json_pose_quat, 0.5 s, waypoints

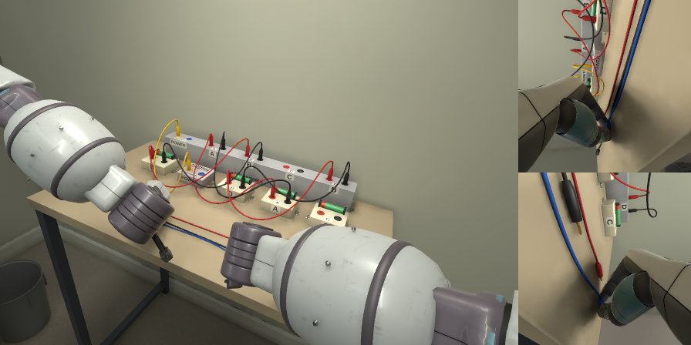R 705 -368 21, 5 -79 -61, 99 -4 13, 0, tips 19 45 153, 26 69 156, 9 54 89. L 699 172 18, 4 78 -62, -99 -5 -14, 0, tips 20 -50 154, 23 -78 156, 8 -55 93. Base. Camera 260 -314 483, 82 30 -48, 40 -91 11
{"right": {"position": [0.705, -0.368, 0.021], "rotation": [0.344, 0.665, 0.604, -0.273], "gripper": 0.000, "thumb": [0.019, 0.045, 0.153], "index": [0.026, 0.069, 0.156], "middle": [0.009, 0.054, 0.089]}, "left": {"position": [0.699, 0.172, 0.018], "rotation": [0.341, -0.674, 0.597, 0.269], "gripper": 0.000, "thumb": [0.020, -0.050, 0.154], "index": [0.023, -0.078, 0.156], "middle": [0.008, -0.055, 0.093]}, "base": [0.000, 0.000, 0.000]}

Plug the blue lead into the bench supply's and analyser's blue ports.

{"right": {"position": [0.727, -0.312, 0.094], "rotation": [0.240, 0.706, 0.641, -0.183], "thumb": [0.022, 0.054, 0.150], "index": [0.025, 0.061, 0.153], "middle": [0.009, 0.054, 0.081]}, "left": {"position": [0.723, 0.176, 0.089], "rotation": [0.234, -0.713, 0.636, 0.179], "thumb": [0.023, -0.061, 0.150], "index": [0.026, -0.065, 0.152], "middle": [0.008, -0.054, 0.086]}}
